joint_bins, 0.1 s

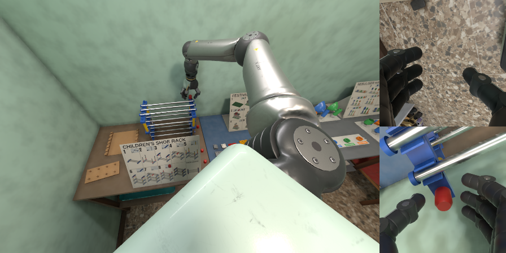R joints 103 51 -123 66 -66 9 70, 627 -513 1071, 13 -10 -99, 80 60 5, 43, tips 0 -31 145, 23 31 147, 0 30 146, -23 31 147. L joints -8 12 -123 25 -12 -21 -107, -193 315 524, -32 25 -91, 50 -77 -39, 50, tips 0 34 145, 23 -33 147, 0 -33 147, -23 -33 147. Torso joints 896. Base. Head -41 52. Camera 109 -52 1616, 46 -41 -78, -66 -75 0

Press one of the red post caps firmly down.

128 128 128 128 128 128 128 90 128 128 128 128 128 128 128 128 128 128 128 128 128 128 128 128 128 128 128 101 128 128 128 128 128 128 128 128 128 128 128 128 128 128 128 128 128 128
